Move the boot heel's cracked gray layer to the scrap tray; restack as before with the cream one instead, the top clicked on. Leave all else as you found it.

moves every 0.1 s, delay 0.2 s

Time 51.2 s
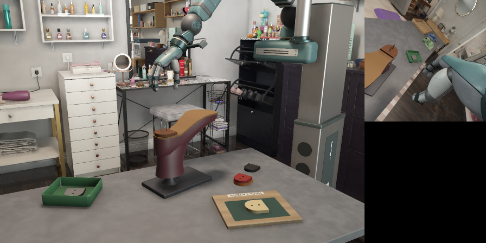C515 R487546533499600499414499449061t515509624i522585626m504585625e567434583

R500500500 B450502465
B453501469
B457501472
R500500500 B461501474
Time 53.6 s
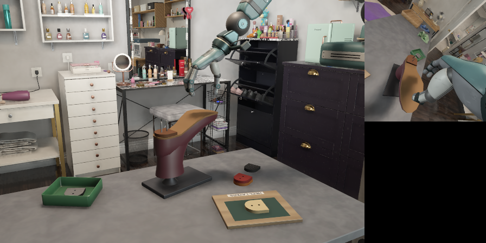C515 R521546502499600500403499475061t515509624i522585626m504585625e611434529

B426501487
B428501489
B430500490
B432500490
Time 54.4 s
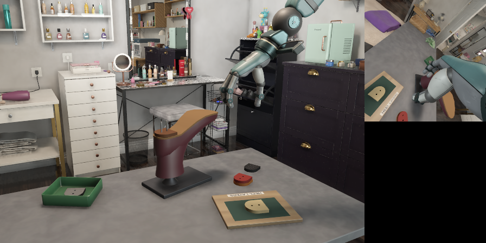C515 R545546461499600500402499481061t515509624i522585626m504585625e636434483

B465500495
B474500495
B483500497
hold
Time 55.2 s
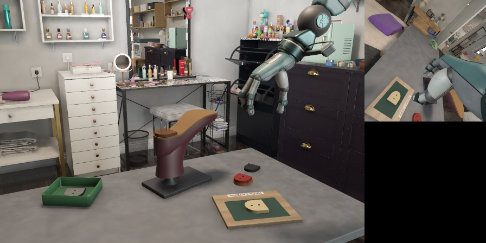C515 R551546449499600500401499483061t515509624i522585626m504585625e643434469

R498527500t500496500
R497536501
R497545501
R498549500
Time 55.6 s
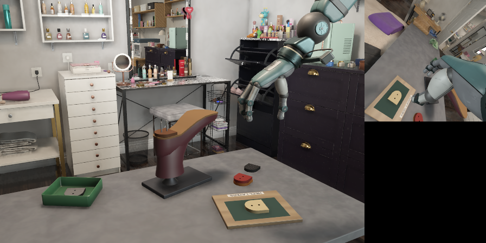C515 R551554449499600500401499483069t515505624i522589626m504589625e639440468

R498551500
R498552501
R498552501
R498551501
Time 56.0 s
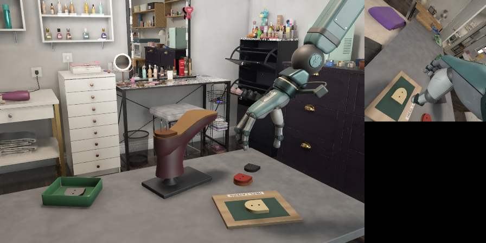C515 R550575449499600500401499483069t515505624i522589626m504589625e631456467

R499545500
R500539500
R500529500
R500520501
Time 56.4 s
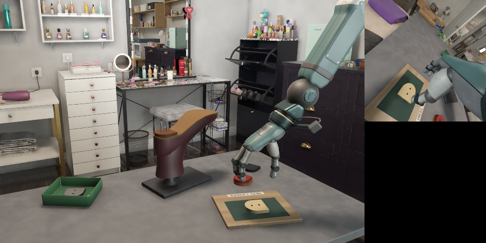C515 R549595449499600500401499483070t515505624i522589626m504589625e628472466

R500510501
hold
hold
hold
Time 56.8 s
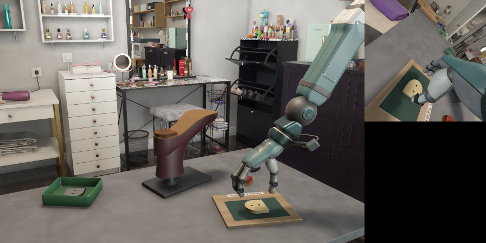C515 R549602449499600500401499483070t515505624i522589626m504589625e627477466

hold
R501505500t500501500
R501512501t500505500i499497500m500498500
R501520501t500503500m500496500
R500523501t500504500m500498500
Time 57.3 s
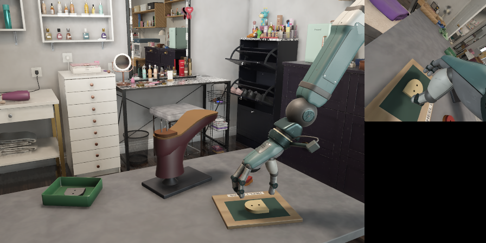C515 R549604449499600500401499483068t515506624i521589626m504589625e627479466

R500520500t499500500i500501500
R500514500t499500500i500499500m500499500
R501507500t500499500
hold
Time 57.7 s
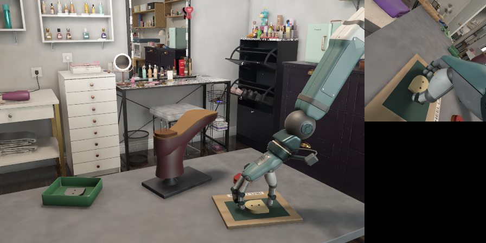C515 R549612449499600500401499483064t515508624i521586626m504587625e627487466

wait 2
Rt500505500i500495500m500495500
hold
Rm500495500
Rt501505500i500495500m500495500
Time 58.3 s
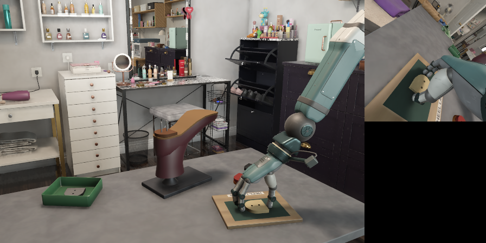C515 R549612449499600500401499483059t515509624i521583626m504584625e627488466

Rm500495500
Rt501500500i500495500m500495500
Ri500495500m500499500
Ri500494500m500501500
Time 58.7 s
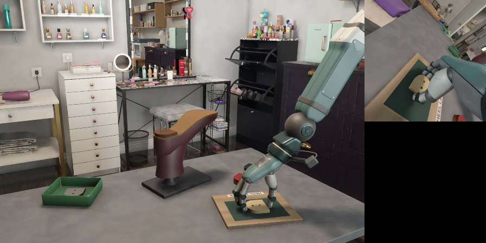C515 R549612449499600500401499483054t515510624i521579626m504578625e627488466

hold
R501502501i500494500
Rt500503500i500498499m500499500
Rt501508500i500496499m500498500
Rt501512499i500493498m500496499
Rt501514499i500492499m500496499
R500498500
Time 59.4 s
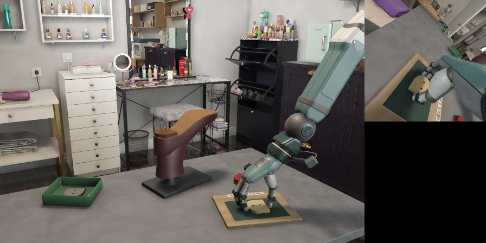C515 R549612449499600500401499483052t515509624i521575625m504577625e627488466

R500491500t501514499i500491499m500496499
R499480498
R499469494
R498461488500498500500
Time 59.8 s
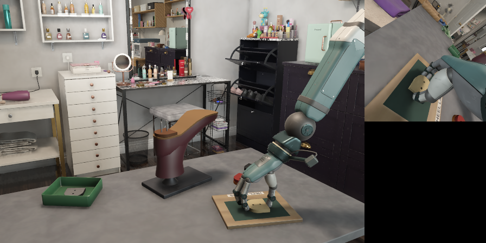C515 R549610449499600500401499483050t515511624i521574625m504576625e627484466

R497456482500497500500
R496454477500496500500
R496453475500496500500
R496454473500496499500
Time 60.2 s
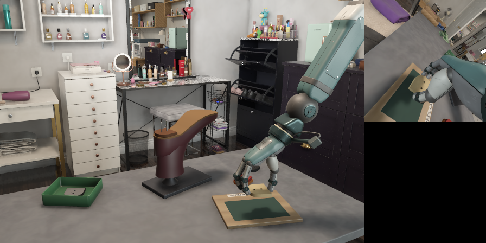C515 R548592442498600500402498479049t515511624i521574625m504576625e629470463

R495456471500496499500
R495458468500495500500
R495460465500495500500
R494462462500494500500
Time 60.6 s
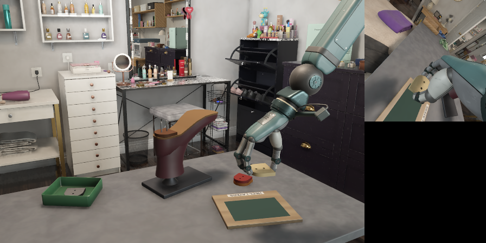C515 R546573431499600500404499473049t515511624i521574625m504576625e633458459

R493465460500494500500
R493472459500494500500
R494478461500495500500
R495485466500496500500
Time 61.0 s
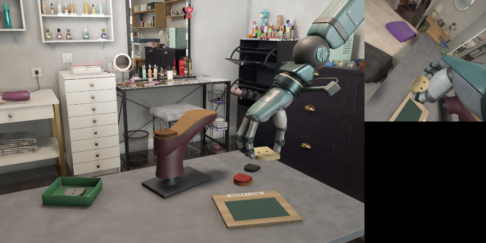C515 R543561417499600500406499466049t515511624i521574625m504576625e636454453

R497491475500497500500
R498496485500498500500
hold
R500499498
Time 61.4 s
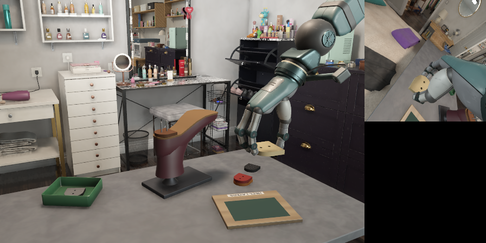C515 R541555405499600500408499461049t515511624i521574625m504576625e636457449

hold
hold
B502500500
B507500502
B514500504
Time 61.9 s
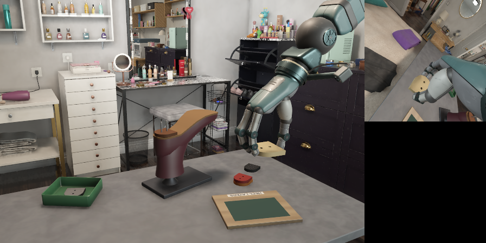C515 R541555404499600500408499461049t515511624i521574625m504576625e636457449

B522500507
B529500508
B536500511
B542501512
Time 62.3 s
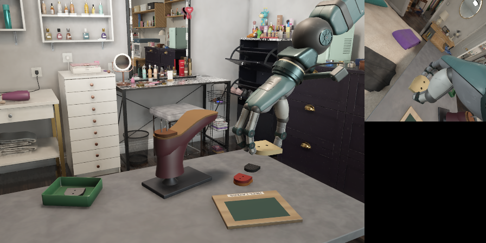C515 R540555407499600500409499459049t515511624i521574625m504576625e633457455

B549501515
B554501515
R500500501 B560501516
B564501517
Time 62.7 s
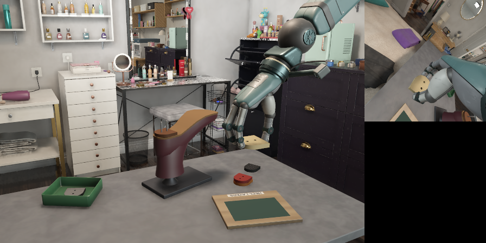C515 R534555419499600500410499456049t515511624i521574625m504576625e626457469

B568501519
B570501520
B574501521
B575502521
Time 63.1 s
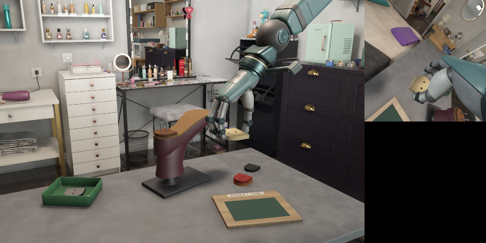C515 R526555433499600500413499452049t515511624i521574625m504576625e614457489

R500500500 B576502522
B576502521
B576501520
B574501520
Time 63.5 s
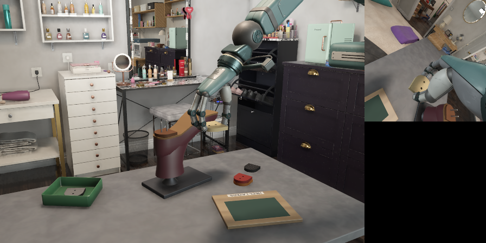C515 R514555451499600499416499445049t515511624i521574625m504576625e600457511

B572502521
B569502521
B566501518
R500499501 B562501515
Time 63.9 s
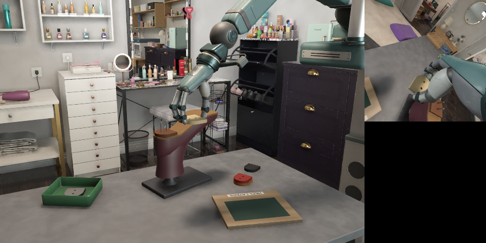C515 R505555464499600499419499441049t515511624i521574625m504576625e585457531

B557501516
B551501515
B545501512
B539501510
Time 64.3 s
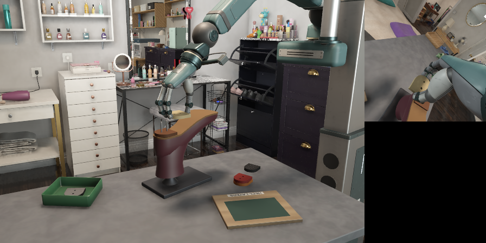C515 R493555478499600499422499437049t515511624i521574625m504576625e572457547

R500500500 B532500508
B524500505
B517500505
B509500505
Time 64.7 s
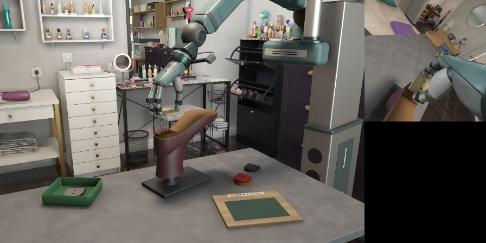C515 R487555485499600499424499435049t515511624i521574625m504576625e564457556

hold
hold
hold
hold
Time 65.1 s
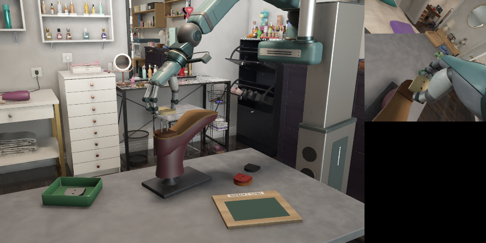C515 R486555486499600499424499435049t515511624i521574625m504576625e563457557

hold
R500505499
R500511497
R500514497500499500500
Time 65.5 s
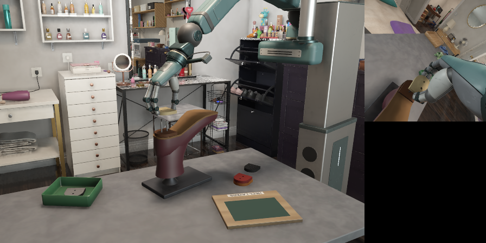C515 R486555485499600499425499434049t515511624i521574625m504576625e563457557

R500512498
R501510500
R501509501
hold
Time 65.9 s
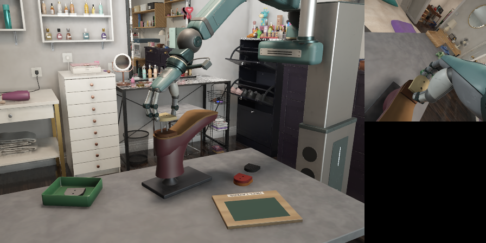C515 R486560484499600500425499434049t515511624i521574625m504576625e562462556

R500502500
Rt500514499i499491498m501497500
hold
hold
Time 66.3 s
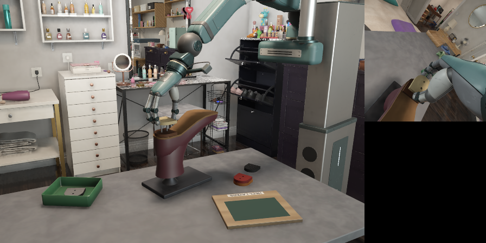C515 R486562484499600500425499434049t515511624i521574625m504576625e562463556

hold
hold
R500499501
hold
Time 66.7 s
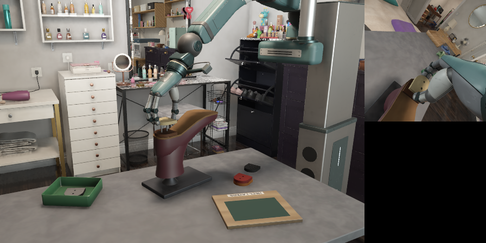C515 R486562484499600500425499434050t514511624i521574625m505576625e562463556

R500500501500500500500
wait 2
R500504500
R500508500
R500511500
R500511500
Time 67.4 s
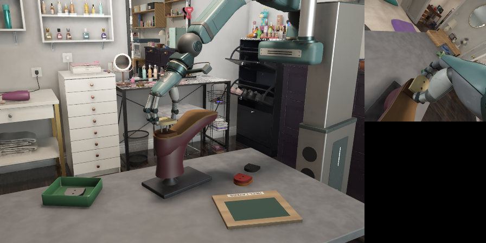C515 R486563485499600500425499434050t514511624i521574625m505576625e562464556

R500511500
R500510501
hold
hold
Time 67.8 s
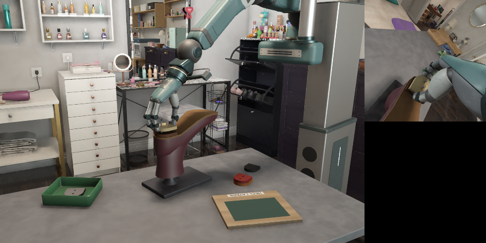C515 R486568484499600500425499434050t514511624i521574625m505576625e561467555

R501500500
Rt502513499m500496499
hold
hold
R500499500t501507500i500496500m500498500
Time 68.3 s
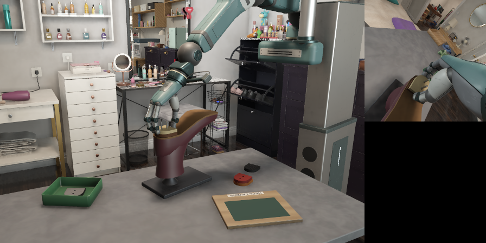C515 R486569484499600500425499434050t515511624i521574625m505576625e561468555

Rt499500500i500500501m500501500
R500498501t499498500i500502500m500502500
R500497501t499496500i500504500m500504500
R500490500t500490500i500514499m500512500
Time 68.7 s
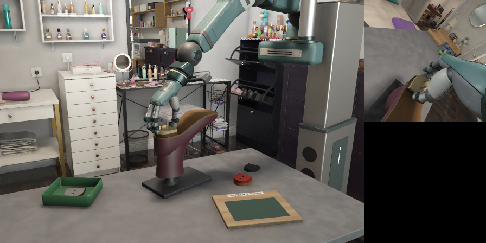C515 R486569484499600500425499434052t515509624i521576626m505578625e561467555

R501483500t500492500i500514500
R502475500t501498500i500509500
R507472502m499503500
R521476504500499500500
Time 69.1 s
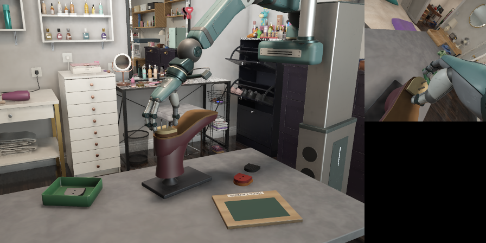C515 R486564485499600500425499434072t515501624i521589626m505588626e562463556

R536483506500497500500
R547489508500496500500t500501500
R552492509500495500500
R553494510501495499500
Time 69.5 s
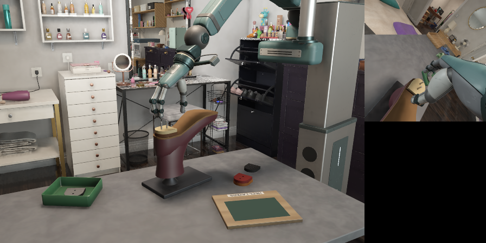C515 R496555486499600499427498432071t515504624i521589626m504590626e568447557

R554495509501494499500
R554498508500494499500
R554504508500494499500
R551513508500494499500
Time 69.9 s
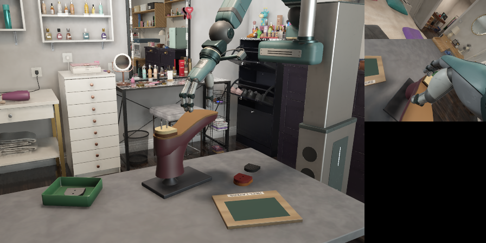C515 R521553491499600499433498426070t515504624i521589626m504590626e577435559

R547523506501494499500
R540534504501494499500
R533543503500495500500
R524548502500497500500
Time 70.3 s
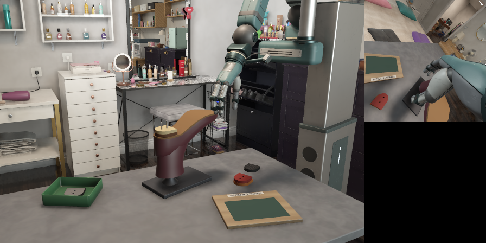C515 R538559494499600499439499421070t515504624i521589626m504590626e582434556

R517551501500498500500
R510553499
R506553499500499500500
R504549499
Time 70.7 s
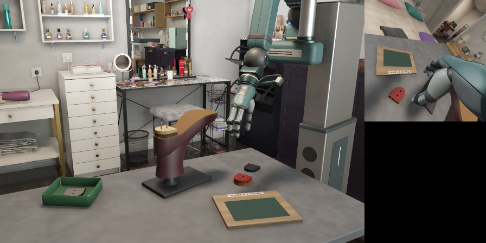C515 R547582495499600499442499418070t515504624i521589626m504590626e580448547

R502543499
R501532499
R501521499
R501510500
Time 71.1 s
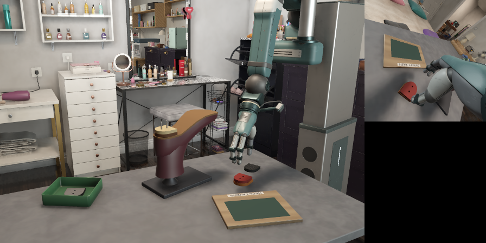C515 R548599494500600500443499418070t515504624i521589626m504590626e577464542

hold
hold
hold
hold
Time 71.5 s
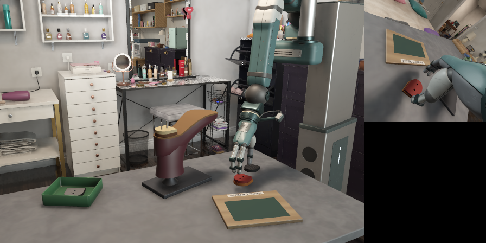C515 R548603494500600499443499418070t515504624i521589626m504590626e577466542

R500507500t500504500i500497500m500496500
R499514499
R499522499i500497500
R500525500t500503500i500499500m500499500
R501523501t500507500i500497500m500498500
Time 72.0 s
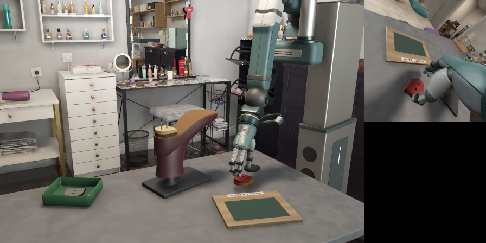C515 R548609494500600499443499418064t515507624i521586626m504586626e576471541

R501516501t500502500i500500499m500499500
R500508500t500499500i500499500
R500503500
Rt500497500
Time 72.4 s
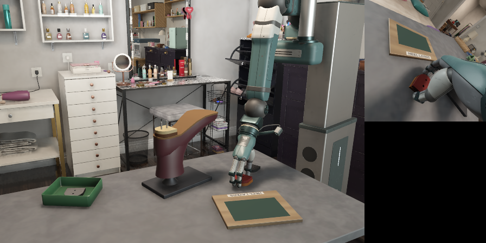C515 R548615494499600499443499418059t515511624i521585625m504585626e576478540

Rm500501500
Rt500504500i500496500m500495500
hold
Rt500505500i500496500m500495500
Ri500496500m500495500
Rt500505500i500495500m500495500
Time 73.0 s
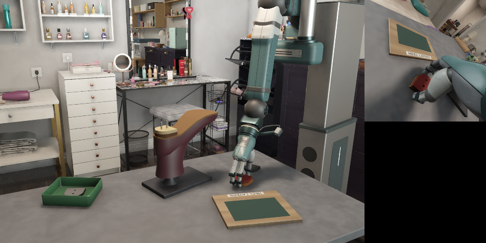C515 R548615494499600499443499418055t515511624i521581626m504581625e576478540

Ri500495500m500495500
Rt500499500i500495500m500499500
Ri500494500
Rt500505499i500497499m500498499
Rt500510499i500496499m500497499
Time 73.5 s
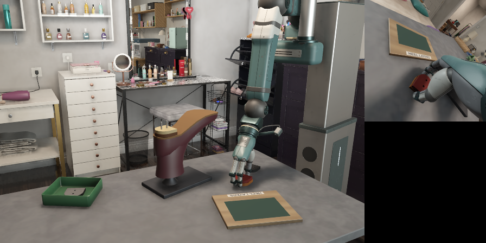C515 R548615494499600499443499418051t515511624i521576626m504577625e576478540

R501500501t501515499i500494499m500496499
R500493500
R500484500i500492499m500495499
R500471501t500512499m500494499
R500461502
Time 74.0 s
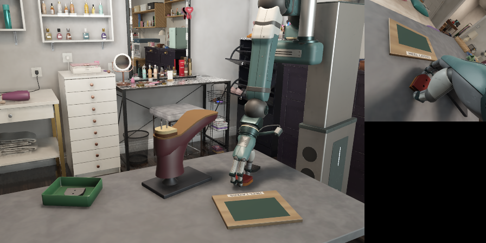C515 R548613494500600499443499418048t516514624i521576626m504577625e576475540

R499452501
R499448501
R498445501
R497445501500501500500
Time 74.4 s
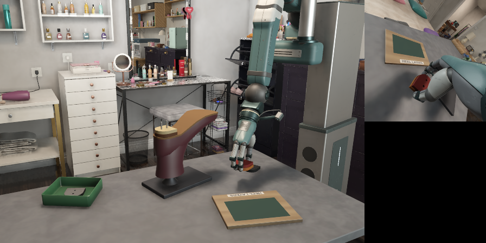C515 R548594494499600499443499418048t515513624i521576626m504577625e578458544

R494445500
R490446500500502500500
R483448499501503500500
R476451498501504499500
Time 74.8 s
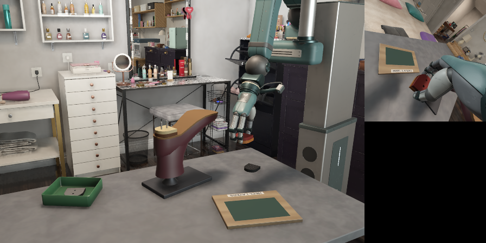C515 R546574494499600499442498419048t515513624i521576626m504577625e582439551

R467458495500505500500
R459467494500505500500
R452479493500506500500
R447488493500506500500
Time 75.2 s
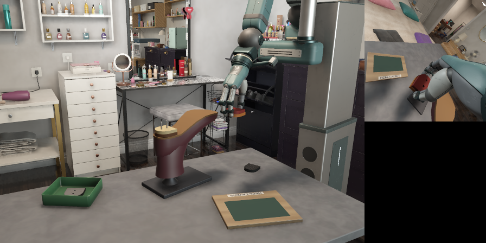C515 R535555493499600499437499422048t515513624i521576626m504577625e582431558

R445498492500506500500
R445504492500506500500
R445507492500506501500
R446507493500505501500
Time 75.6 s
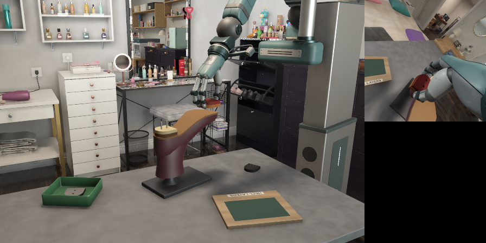C515 R514551489500600500431500428048t515513624i521576626m504577625e574439558

R450508494500504501500
R458511494499504501500
R471513496
R484513498
